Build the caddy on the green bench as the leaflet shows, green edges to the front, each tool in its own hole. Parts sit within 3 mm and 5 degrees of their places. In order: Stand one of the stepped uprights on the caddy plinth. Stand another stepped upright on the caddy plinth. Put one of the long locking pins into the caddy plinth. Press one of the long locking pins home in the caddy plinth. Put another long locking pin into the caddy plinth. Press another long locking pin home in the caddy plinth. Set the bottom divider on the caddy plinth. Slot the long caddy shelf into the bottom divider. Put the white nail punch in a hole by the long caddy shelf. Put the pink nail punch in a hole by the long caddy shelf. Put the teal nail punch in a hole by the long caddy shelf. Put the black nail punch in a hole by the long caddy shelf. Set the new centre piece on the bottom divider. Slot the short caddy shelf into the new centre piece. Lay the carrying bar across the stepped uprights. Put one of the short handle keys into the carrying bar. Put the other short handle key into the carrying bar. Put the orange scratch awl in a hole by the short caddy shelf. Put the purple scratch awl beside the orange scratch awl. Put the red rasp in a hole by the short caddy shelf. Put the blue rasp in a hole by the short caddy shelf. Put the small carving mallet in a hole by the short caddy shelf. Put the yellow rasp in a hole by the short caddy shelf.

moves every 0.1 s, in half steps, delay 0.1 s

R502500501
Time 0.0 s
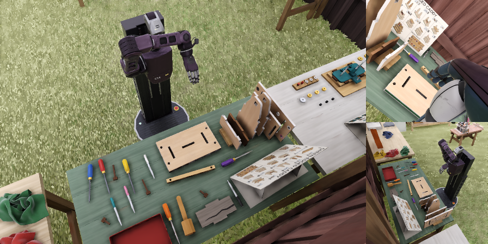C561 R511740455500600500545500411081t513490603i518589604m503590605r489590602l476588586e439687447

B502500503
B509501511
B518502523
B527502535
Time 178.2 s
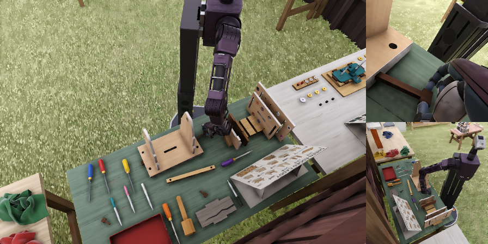C561 R533825411479597488454501589010t514523591i516555593m505538552r491536547l482535542e534721392

R499508493496506504500
R496506494496506504500
R495504493
R493502496
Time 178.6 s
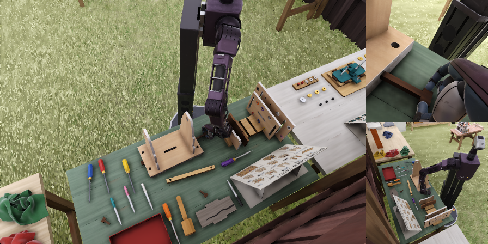C561 R533826409474596487458501591010t515523591i516555593m505538552r491536547l482535542e535723393

R490500497t505521488i504479486
R488498496
R485498495
R485500495
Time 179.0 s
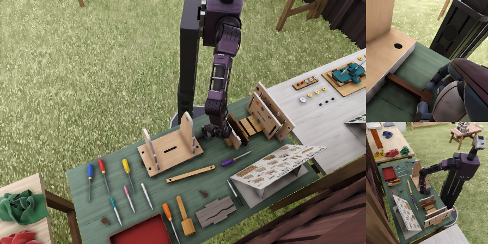C561 R531826408474596487458501591010t514523591i514554593m505538552r491536547l482535542e534723393

R485500495
R499498502
R503500504
hold
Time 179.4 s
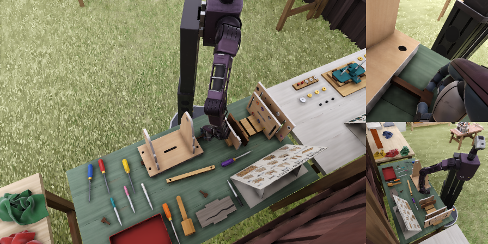C561 R530826407474596487458501591011t516523591i514554593m505538552r491536547l482535542e534722393

hold
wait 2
Rt503520490i504482488
Rt502510496i502491496
Rt500499500i500501500
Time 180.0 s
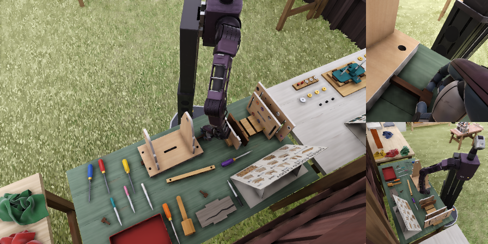C561 R530826407474596487458501591011t516522591i515554592m505538552r491536547l482535542e534723393

R500500504t499497500i499503500
Rt500495500i499505500
Rt499491500i499510499m500499503r500500501l500499501
Rt498495499i499507499m500499506r500498505l500498504
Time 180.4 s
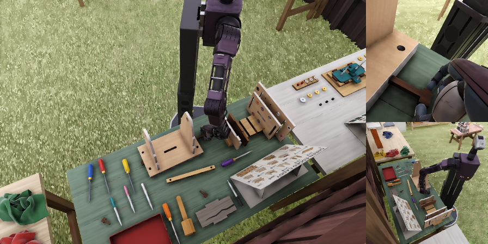C561 R530827408474596487458501591019t515517592i514560592m505537553r491536547l482535543e534723393

Rt498498499m500498506r500499503l500499503
Rt499501499m500500505r500499505l501499505
R507500504i500499500m500500504r500499504
R516502508t500501500m500501503l501499503
